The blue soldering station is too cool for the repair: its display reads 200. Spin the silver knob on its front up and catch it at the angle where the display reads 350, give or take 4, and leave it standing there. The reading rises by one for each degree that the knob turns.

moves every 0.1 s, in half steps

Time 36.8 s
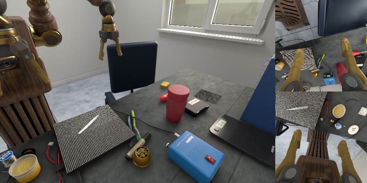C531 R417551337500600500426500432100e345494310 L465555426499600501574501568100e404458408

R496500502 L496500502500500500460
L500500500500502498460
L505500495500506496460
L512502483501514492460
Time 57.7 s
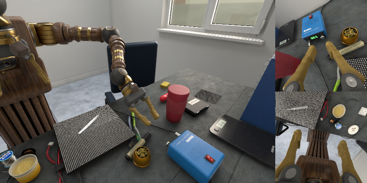C531 R417551337500600500426500432100e345494310 L515589343560556443425515436027e462528445

hold
hold
hold
hold
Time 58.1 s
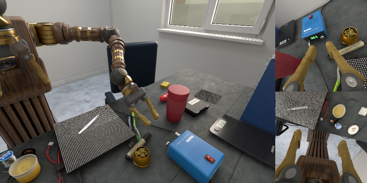C531 R417551337500600500426500432100e345494310 L515589343560556443425515436027e462528445

done
